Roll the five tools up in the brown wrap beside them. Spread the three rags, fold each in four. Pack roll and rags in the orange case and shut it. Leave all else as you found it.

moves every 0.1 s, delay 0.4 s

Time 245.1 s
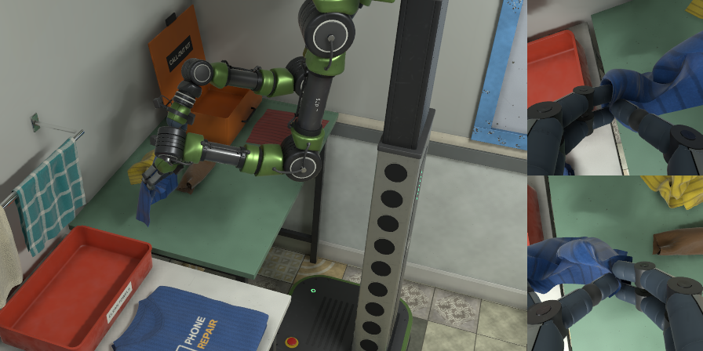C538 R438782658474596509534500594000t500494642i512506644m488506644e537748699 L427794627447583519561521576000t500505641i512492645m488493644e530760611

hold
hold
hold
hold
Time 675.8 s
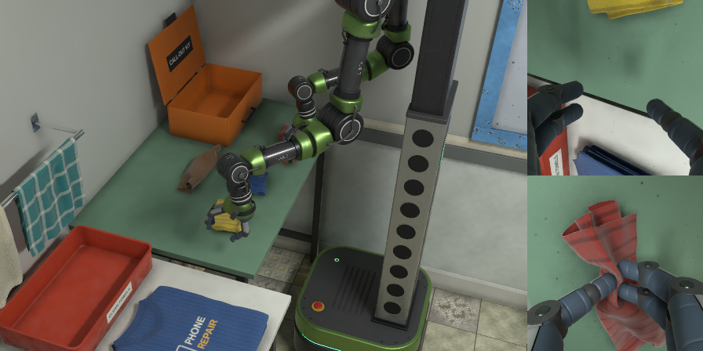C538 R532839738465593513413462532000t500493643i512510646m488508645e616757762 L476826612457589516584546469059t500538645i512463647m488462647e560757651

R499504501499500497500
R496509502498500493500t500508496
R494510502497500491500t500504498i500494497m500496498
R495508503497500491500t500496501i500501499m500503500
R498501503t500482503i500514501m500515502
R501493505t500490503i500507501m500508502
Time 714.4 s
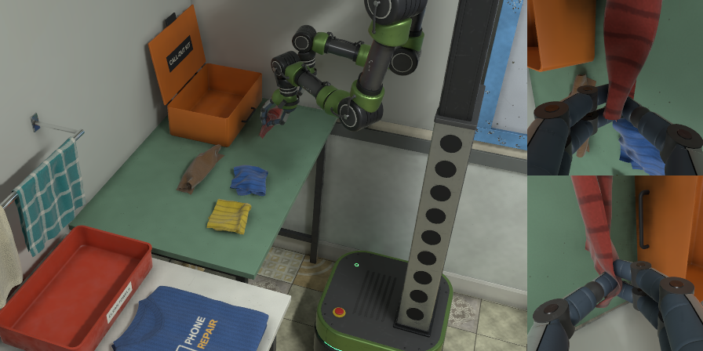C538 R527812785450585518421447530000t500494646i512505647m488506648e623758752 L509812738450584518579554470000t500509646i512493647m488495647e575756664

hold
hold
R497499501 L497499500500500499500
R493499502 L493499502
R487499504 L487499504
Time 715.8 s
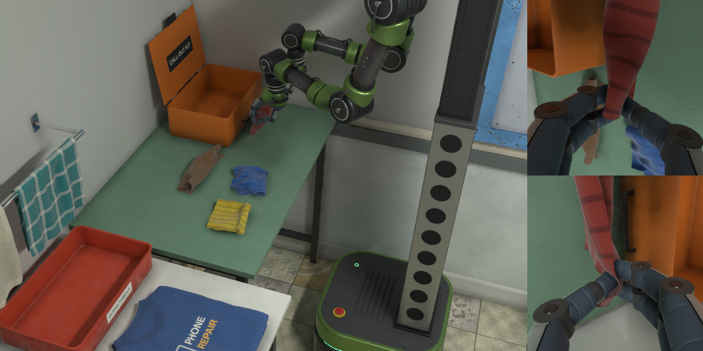C538 R517812789451585518420448530000t500494646i512505647m488506648e613757756 L500812741451585518580552470000t500509646i512493647m488495647e569753670

R498509500 L497509500
R505510498 L504510497
R511510495500500500500 L511511495500500500500
R515511494 L515511494
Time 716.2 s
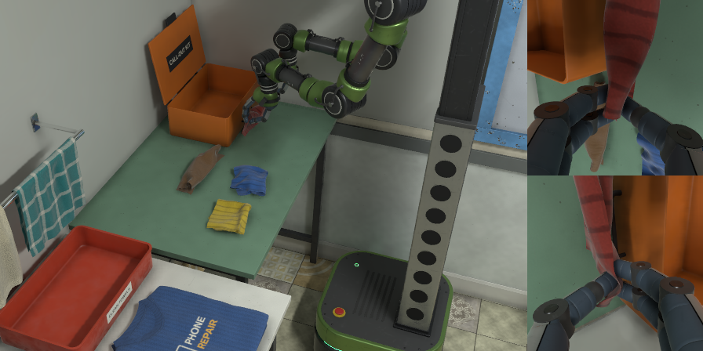C538 R511814791451585518420448530000t500494646i512505647m488506648e606755758 L493814744451585518580552470000t500509646i512493647m488495647e564751674

R518510493 L518510493
R519509493 L519508493
R519508493 L520508493
R520507492 L520508493
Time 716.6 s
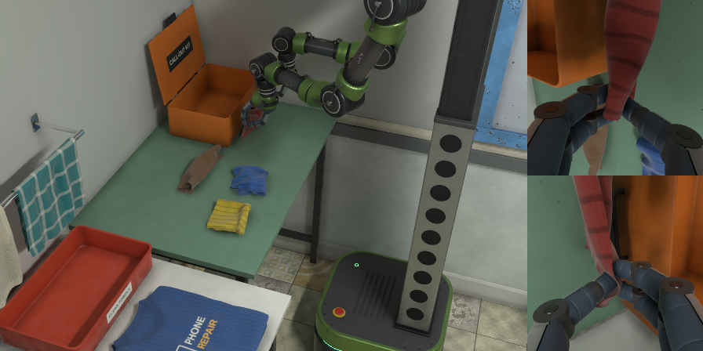C538 R511817791451585518420448530000t500494646i512505647m488506648e606755758 L493818743451585518580552470000t500509646i512493647m488495647e564751674

R520508492 L520508492
R520508492 L520508492
R519509493 L519509492
R519509493 L519509493
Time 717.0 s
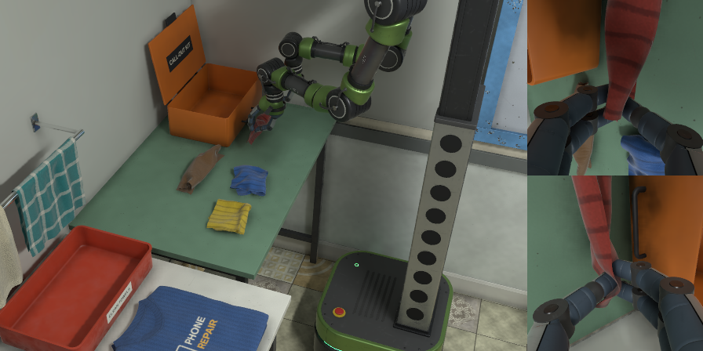C538 R517821789451586518420448530000t500494646i512505647m488506648e612757756 L500821741451586518580552470000t500509646i512493647m488495647e568753671

R519509493 L519510493
R519510493 L519509493
R518510493 L518511493
R518511493 L517511493
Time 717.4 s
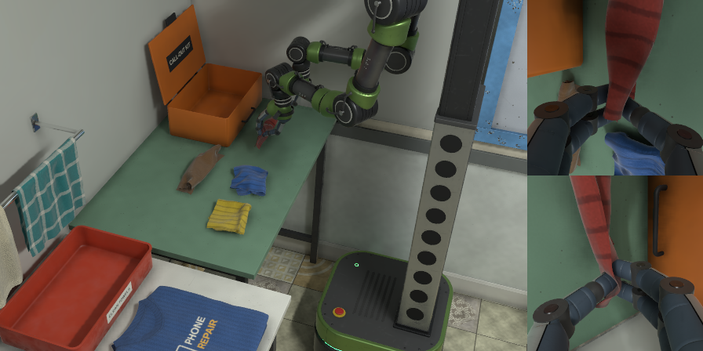C538 R525825786451586518420448530000t500494646i512505647m488506648e620758753 L507825738451586518580552470000t500509646i512493647m488495647e573755666

R518512493501500501500 L517512493501500501500
R517513493 L518513493
R517513494 L517513494
R517513494500500501500 L517513494500500501500
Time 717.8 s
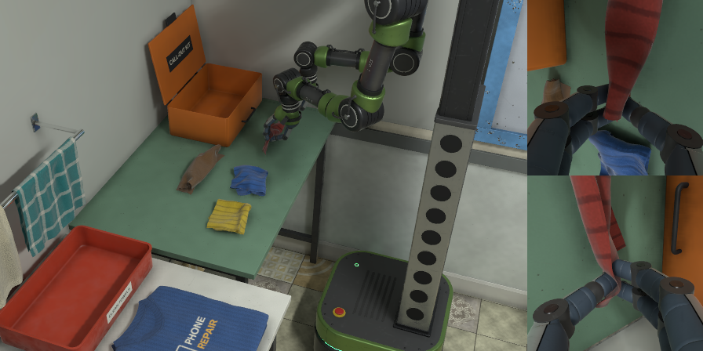C538 R531828784451586518420448530000t500494646i512505647m488506648e625758752 L513828736451586518580552470000t500509646i512493647m488495647e576756663

R517514494500500502500 L516514494
R517514494 L517514493500500501500
R517513494 L517514493501500501500
R516513494501500501500 L517513494501500501500
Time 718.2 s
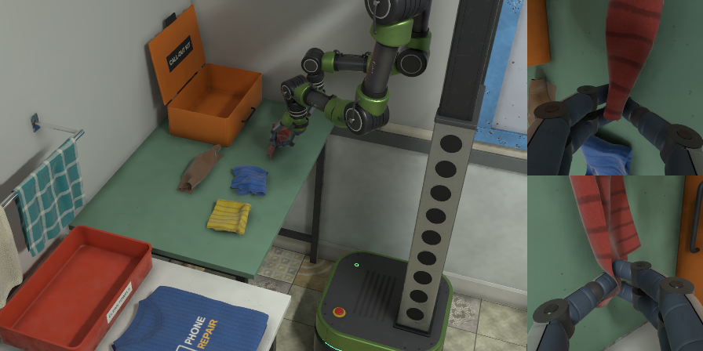C538 R536833782451585519420447529000t500494646i512505647m488506648e630758750 L519833734451585518580553471000t500509646i512493647m488495647e580757659

R514511494 L514511494
R511508495 L511508496
R507504497
hold
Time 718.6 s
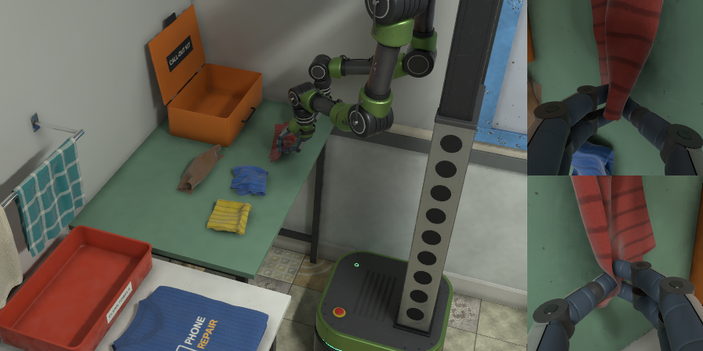C538 R542838780449584519421446530000t500494646i512505647m488506648e635757748 L524838732450584519579554471000t500509646i512493647m488495647e582757656

L501500499
hold
hold
hold
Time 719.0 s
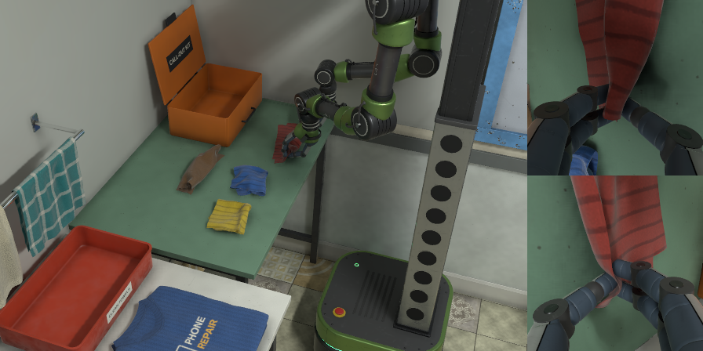C538 R546841778449584519422445529000t500494646i512505647m488506648e639757747 L528841731449584519579554471000t500509646i512493647m488495647e584758654

hold
L501499499
hold
L501499499
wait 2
R503498499500500502500t500520489i500485492m500484492 L503498498500500502500t500479489i500516492m500514492
R505496498501500503500t500512493i500490495m500490495 L505496498501500504500t500487493i500509495m500508495
R509494497502500505500t500494498i500506498m500506498 L509494497502500505500t500505499i500493499m500492499
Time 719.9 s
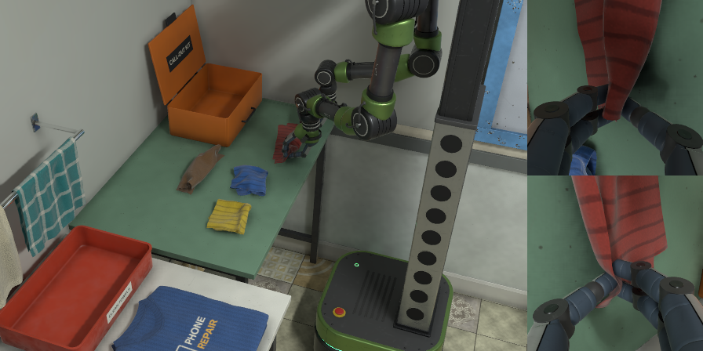C538 R546841778449584519421445529000t500494646i512505647m488506648e639757747 L529841730449584519579554471000t500509646i512493647m488495647e584758654

R511492495502500506500t500497499i500502499m500502499 L511493496502500506500t500502500i500497499m500496500
R513492495502500505500t500489500i500511500m500511500 L513492495502500505500t500511500i500489499m500487500
R513491494t500493501i500507501m500506501 L513491494t500506500i500494500m500494500
R513491495501500502500t500488500i500512500m500512500 L513490495501500502500t500511500i500489500m500488500
R512490495t500496500i500504500m500504500 L512490496t500504500i500496500m500496500
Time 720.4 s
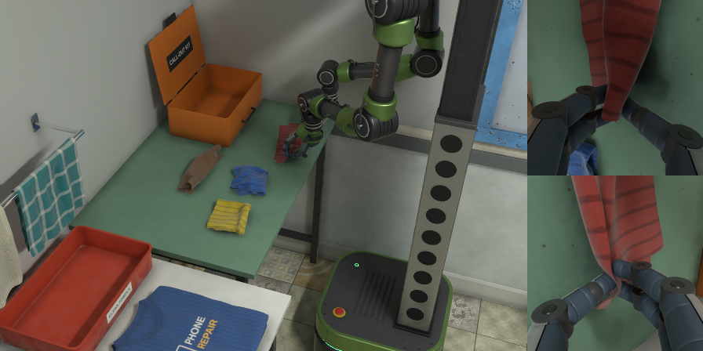C538 R547840778446582520423443529000t500493645i512506646m488506647e642756746 L530840730446582520577557472001t500510645i512492647m488493646e585758651

R511489496500500500500t500490500i500510500m500510500 L511489496500500500500t500510500i500489500m500489500
R509487497t500496500i500504500m500504500 L510487496t500504500i500496500m500496500
R508486497499500498500t500489500i500512500m500511500 L508485497500500498500t500511500i500489500m500489500
R506484497499500498500t500484500i500517500m500517500 L506485497499500498500t500516500i500483500m500484500
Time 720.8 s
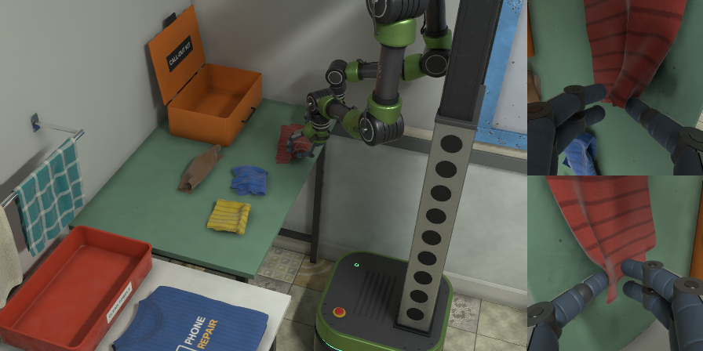C538 R552837776442579521426439527019t500481645i512517646m488517647e650754744 L535836728442579521574562473023t500521645i512481646m488481646e588758645

R505484498499500498500t500482500i500519500m500519500 L504485498499500497500t500516500i500483500m500484500
R503484499499500497500 L503484499499500497500m500489500
R501484500499500497500 L501483500499500497500i500495500
R499483500499500497500 L499484500499500497500
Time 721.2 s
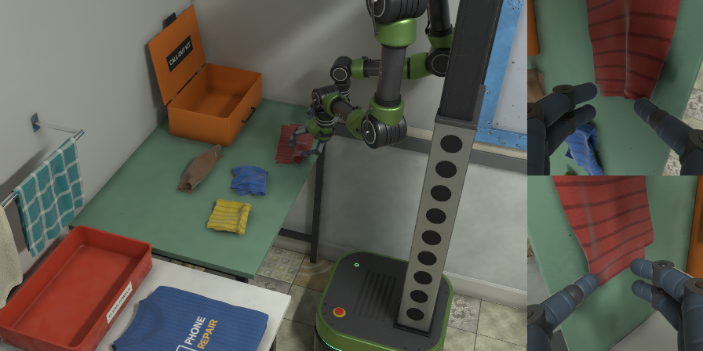C538 R555833775443579521426439528032t500474645i512524646m488524647e653753743 L538832727443579521574561473037t500528646i512474646m488474646e589758643

R498483500499500497500 L498484501499500497500
R497484501499500496500 L497484501499500497500
R497486501 L497486501499500497500
R498489501499500498500 L498489500499500498500
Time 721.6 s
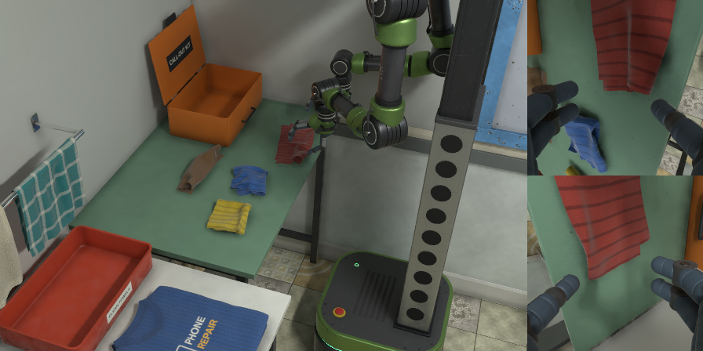C538 R556827774446582520424442528067t500457645i512542647m488542647e653753743 L539827727446582520577558472068t500543646i512458646m488458647e590758642

R499494500
R500497499500500499500
hold
hold
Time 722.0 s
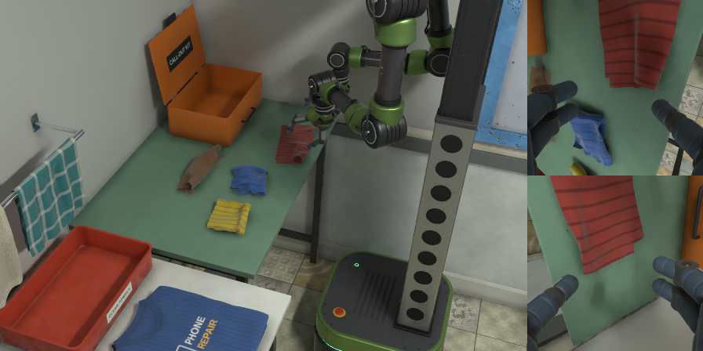C538 R555821775449584519421446529069t500457645i512542646m488542647e651754743 L538821727449584519579554471068t500543646i512458646m488458647e589758644

hold
R499500498498503499500t500499500 L500498494500497499500
R496501496496506499500 L500498488501493497500
R493502493494511497500 L500497479501489496500
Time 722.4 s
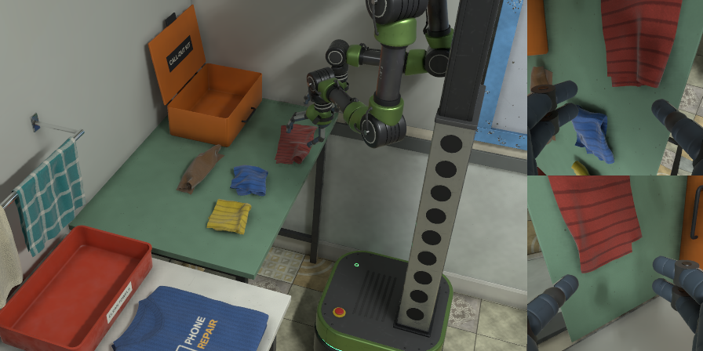C538 R555820775450585519421447529069t500457645i512542646m488542647e650754744 L537820727450584519579554471068t500543646i512458646m488458647e589758644

R490503490492514497500i500501500m500501500 L501497472502486495500
R489503489491517496500 L501496467502483494500
R489503488490517496500 L500496466502482494500
R489503489490517496500 L500495467502482494500
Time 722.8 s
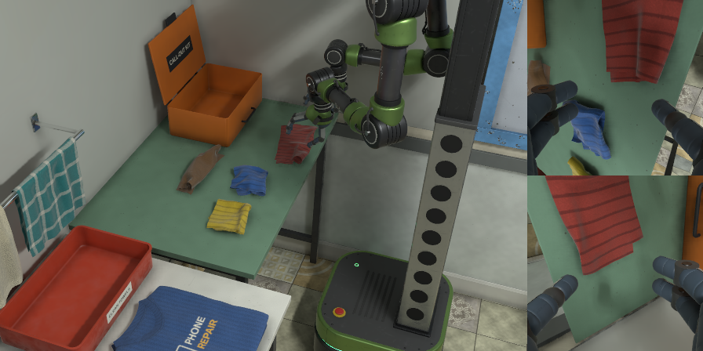C538 R554821774452586518421449535069t500456645i512542646m488542647e649754744 L537820725451585517582552475068t500543646i512458646m488458647e589758644

R489503489490517496500t500499500 L500496467502482494500
R489503489490517496500 L500496467502482494500
R488503489490517496500 L500496467502482494500
R489503489490517495500 L501497467501483495500
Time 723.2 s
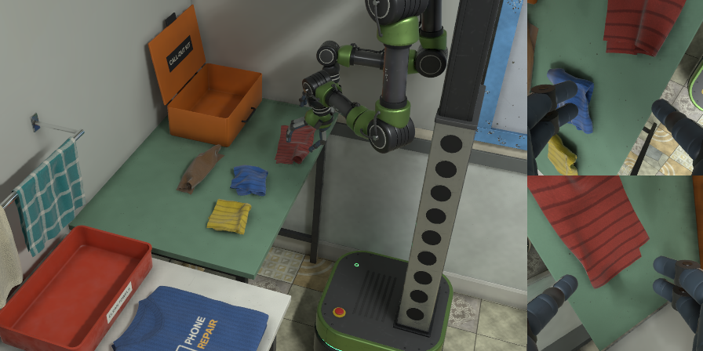C538 R550822770460590518428457555070t500456645i512543646m488543647e644756746 L537819713454589509588546493068t500543646i512458646m488458647e593757638

R489503489491518496500i500501500m500501500 L501498468501482496500
R490504489492518496500 L502499468500482498500
R491504489492518496500 L502500469499482499500
R491505489493518495500 L503500469498482500500
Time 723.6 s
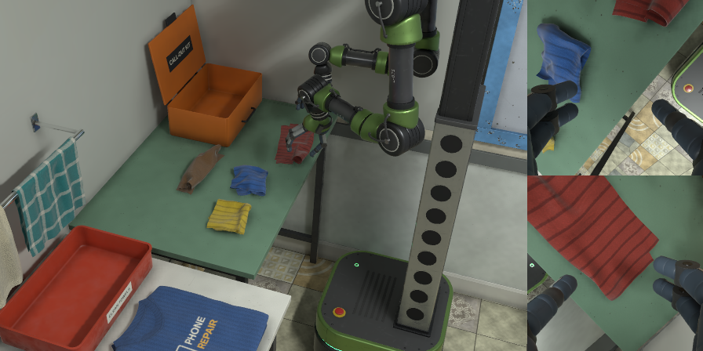C538 R546823767468594514440468574071t500455645i512543646m488543647e637757748 L537817702460592502591539515068t500543646i512458646m488458647e599756634

R492505489494518495500t500499500i500501500m500501500 L503501470497481500500
R492506488495519495500 L503501470497481500500
R492505488495519495500 L503502470497481500500
R492506488495519495500 L503502469497481500500
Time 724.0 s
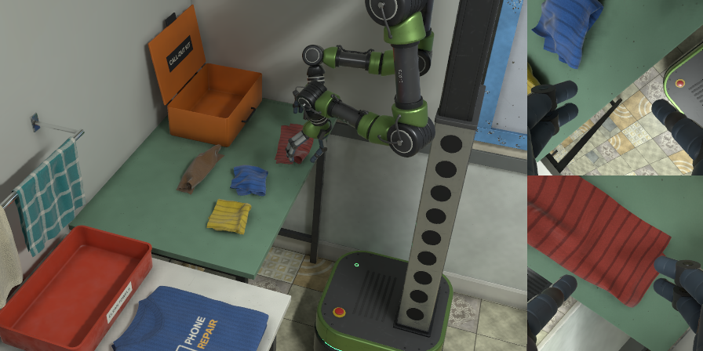C538 R542825763476596511457479588071t500455645i512544646m488544647e632758750 L537817690464593494587536534068t500543646i512458646m488458647e606754631

R493506489495519495500 L503502469497482500500
R493506489496519495500 L502501469498482501500
R493506489496519495500 L502501470498481501500
R493507489496518495500 L503501470497481501500
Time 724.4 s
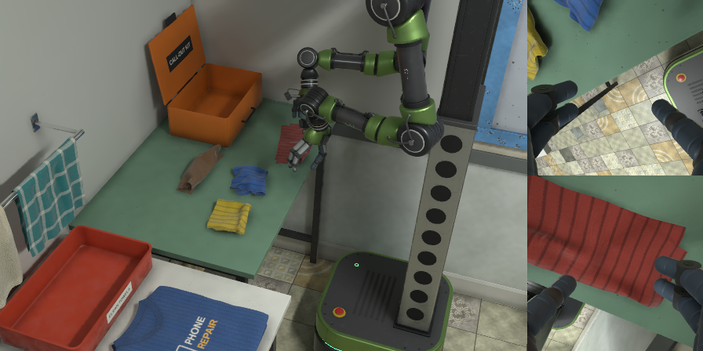C538 R539828758486599509480488597073t500455645i512544646m488544647e627758751 L538818678468593481575538554068t500543646i512458646m488458647e613752630

R493508489495518496500 L502501470497481500500
R493510490496516496500 L503502469497482500500
R495514492497514496500 L502502470497482500500
R496515494498510498500 L502501475498485500500
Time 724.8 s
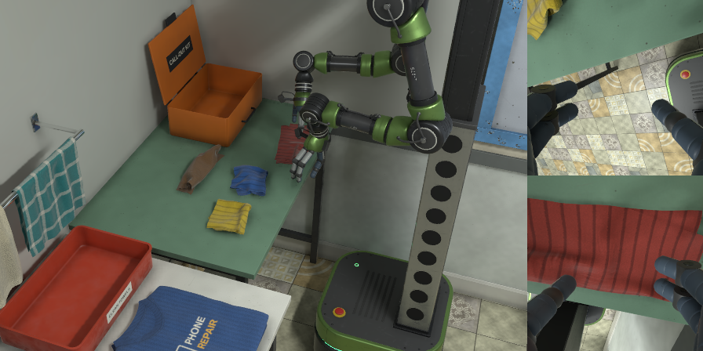C538 R537830755493600507500493600073t500454645i512544646m488544647e624758752 L538819668472592473563539567068t500543646i512458646m488458647e618751631

R498514497498506499500 L501500481498488500500
R500509498499503500500 L502500488
L502500495499497501500
hold
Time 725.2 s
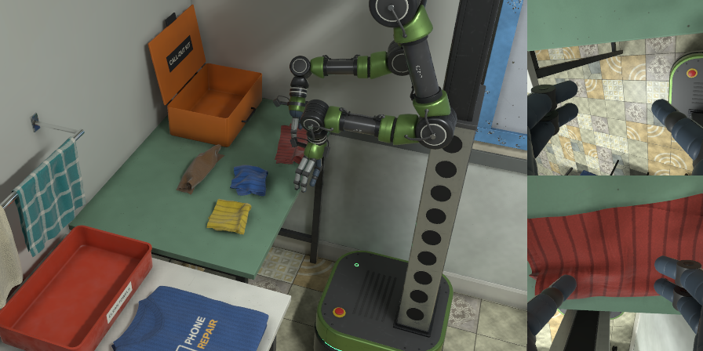C538 R534834751500600503519497598073t500454645i512544646m488544647e621758752 L539819657479591464546541578068t500543646i512458646m488458647e623750635

R501499500 L501500500
L501500499500500500500
hold
hold
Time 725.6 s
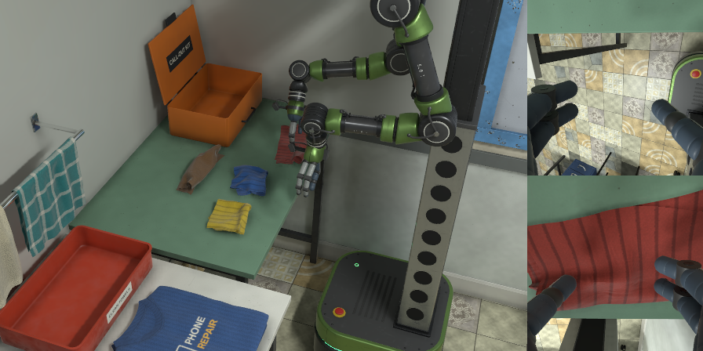C538 R534837751500600502523498597073t500454645i512544646m488544647e620758752 L539819653482590461540543581068t500543646i512458646m488458647e625749638

R501501501
R501502503
R502504505
R503506507
R503507508
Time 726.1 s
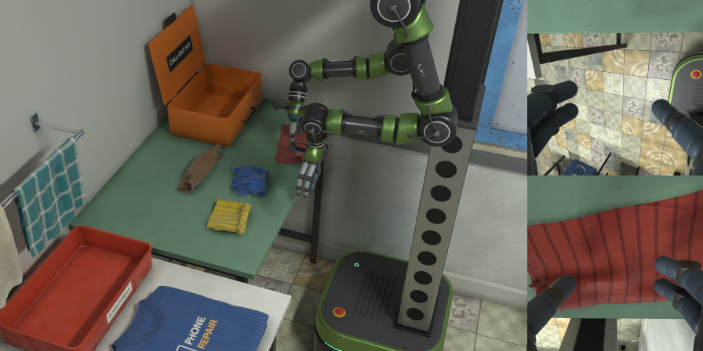C538 R534837751500600502523498597073t500454645i512544646m488544647e620758752 L539819653482590461539543581068t500543646i512458646m488458647e625749638

R502507508
R502508506
R502509504
R502510503
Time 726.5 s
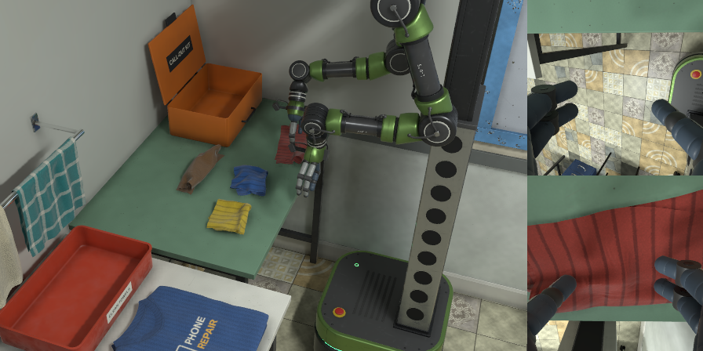C538 R534839753500600501523498597073t500454645i512544646m488544647e619758753 L539819653482590461539543581068t500543646i512458646m488458647e625749638

R501510502
R501508501
R500506500
hold
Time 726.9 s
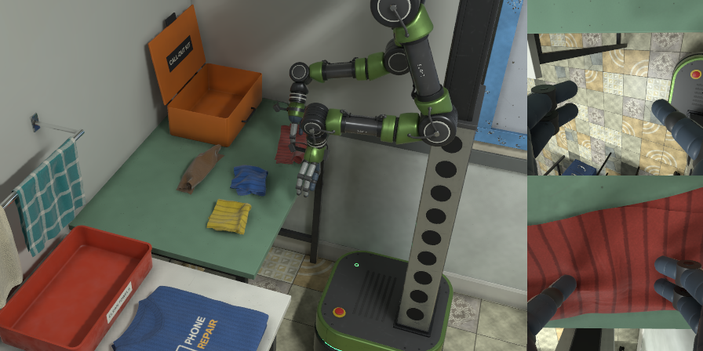C538 R535842755500600501523499597073t500454645i512544646m488544647e618757753 L539819653482590461540543581068t500543646i512458646m488458647e625749638

hold
hold
R501501500t500504500i500497500m500497500
Rt500512499i500491500m500491500
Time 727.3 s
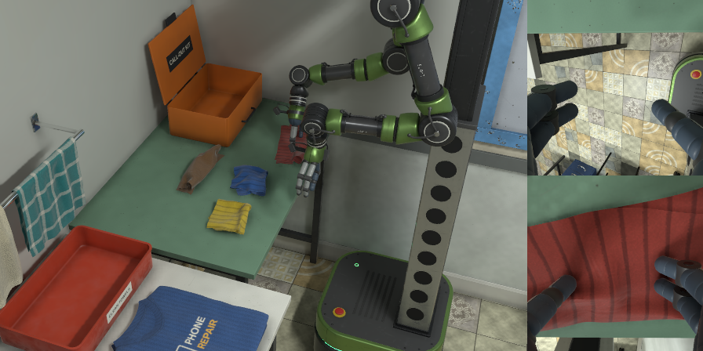C538 R535845755500600502523498597073t500454645i512544646m488544647e617757753 L539819653482590461540543581068t500543646i512458646m488458647e625749638

Rt500520498i500485499m500485499
Rt500518497i500485498m500485498
Rt500513498i500487499m500486499
Ri500491499
Rt500502500i500496500m500495500
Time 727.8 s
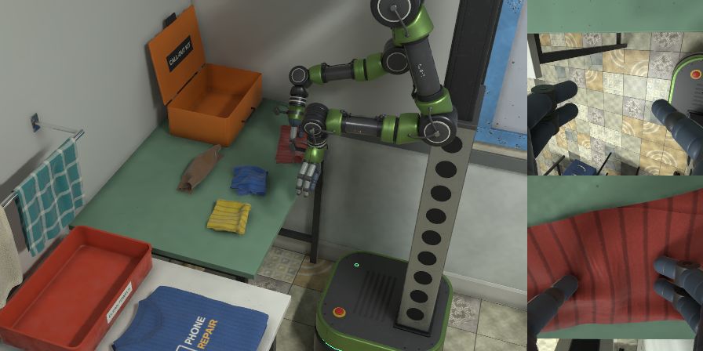C538 R535845755500600502523498597067t500458645i512542646m488543647e617757753 L539819653482590461539543581068t500543646i512458646m488458647e625749638

Rt500494502i500503501m500502501
Rt500488502i500509501m500508501
Rt500487502i500510501m500510501
Rt500490501i500510501m500510501
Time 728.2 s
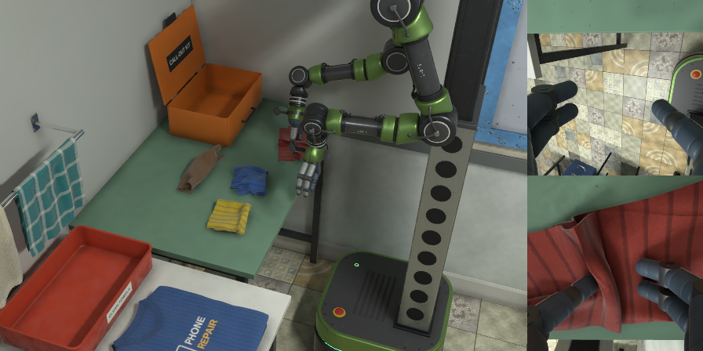C538 R535845755500600502523498597032t500477643i512526645m488527645e617757753 L539819653482590461540543581068t500543646i512458646m488458647e625749638

Rt500492501i500507501m500508501
Rt500495501i500506501m500506501
Rm500505501
Rt500503500i500498500m500498500
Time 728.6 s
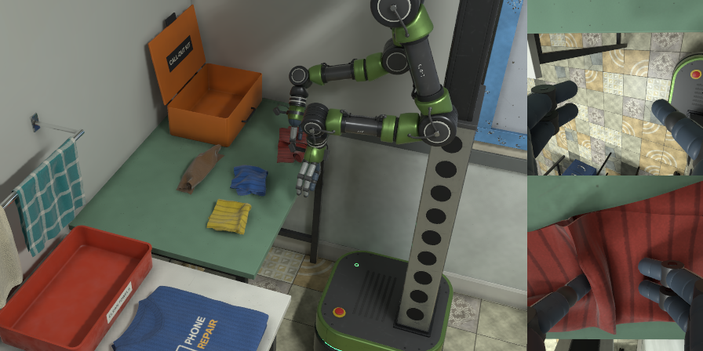C538 R535845755500600502523498597045t500468645i512531646m488531646e617757753 L539819653482590461539543581068t500543646i512458646m488458647e625749638

Rt500513498i500490499m500490499
Rt500521495i500483497m500483497
Rt500522494i500481496m500481496
Rt500517495i500484497m500484497
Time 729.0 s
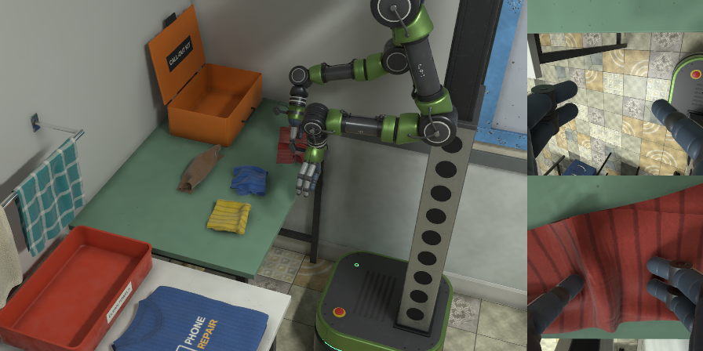C538 R535845755500600502523498597058t500462646i512537647m488537647e617757753 L539819653482590461539543581068t500543646i512458646m488458647e625749638

Rt500507499i500492499m500492499
Rt500500502i500497501m500497501 L501499500
Rt500495503i500502502m500502502
Rt500490504i500507503m500507503
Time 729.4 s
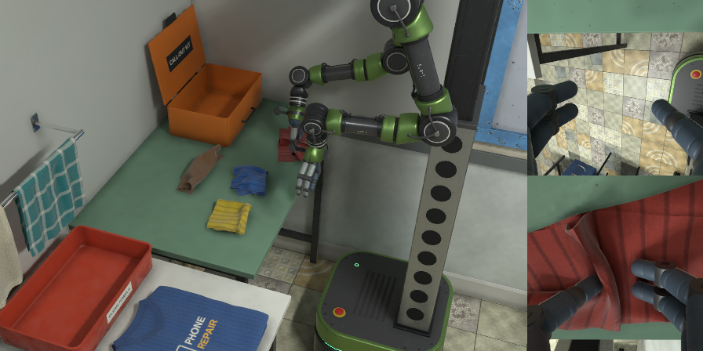C538 R535845755500600502523498597015t500486640i512518643m488518643e617757753 L539819653482590461540543581068t500543646i512458646m488458647e625749638

Rt500488503i500510502m500510502
Rt500489503i500510502m500510502
Rt500492502i500508501m500509501
Rt500497501i500503501m500503501
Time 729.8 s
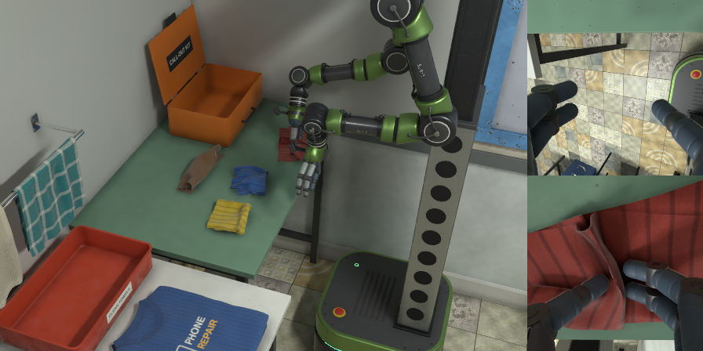C538 R535845755500600502523498597015t500485642i512516644m488516644e617757753 L539819653482590461540543581068t500543646i512458646m488458647e625749638

Rt500505499i500495499m500495499
Rt500513496i500489497m500488497
Rt500520493i500484495m500484495
Rt500515495i500488497m500488497
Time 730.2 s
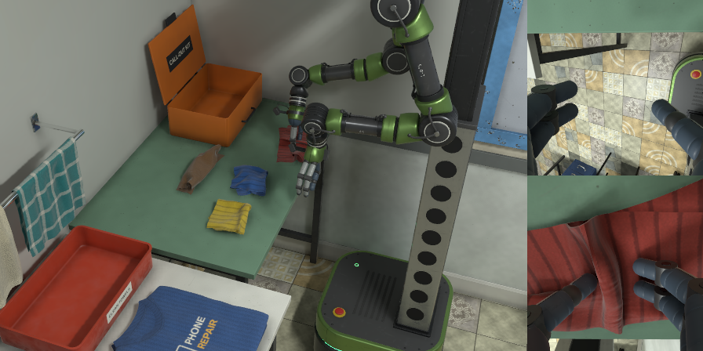C538 R535845755500600502523498597034t500474645i512525646m488525646e617757753 L539819653482590461539543581068t500543646i512458646m488458647e625749638

Rt500490504i500507503m500508503
hold
Rt500486505
Rt500492502i500506502m500506502
